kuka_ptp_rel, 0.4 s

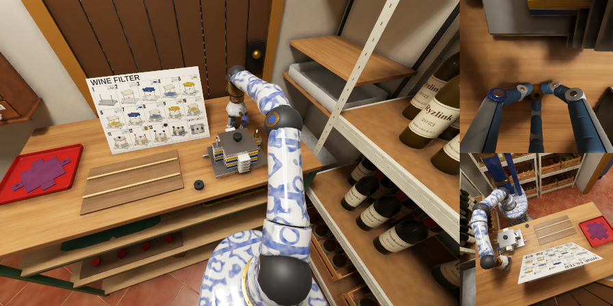R joints 25 58 44 51 -37 83 -55, 665 -85 18, -1 0 -100, 46 89 -1, 15, tips 0 -15 146, 14 8 146, -13 7 146. Torso joints 420. Base. Camera 16 129 593, 65 -18 -74, -27 -96 0

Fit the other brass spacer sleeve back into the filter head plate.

PTP_REL {A1 -1.72, A2 -1.89, A3 0.10, A4 -5.89, A5 1.19, A6 6.39, A7 -1.81}
GRIP(0.0)
SET_middle({middle_x -0.1, middle_y 0.3, middle_z 1.1})
